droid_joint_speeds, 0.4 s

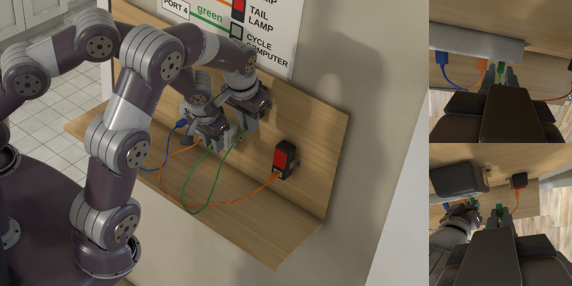R joints 0 14 5 104 0 39 0, 501 -189 250, 32 0 -95, 0 -100 0, 13. L joints -34 40 13 81 -21 32 51, 524 -72 107, 33 1 -94, 0 -100 0, 25. Torso joints 724. Base. Camera -520 -880 1225, 60 47 -65, 65 -76 6

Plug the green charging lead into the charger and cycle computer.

[0.00, 0.00, 0.00, 0.00, 0.00, 0.00, 0.00, 1.00, -0.02, -0.05, 0.01, 0.04, -0.01, 0.01, 0.02, 0.73, 0.000, 0.000, 0.000, 0.000]
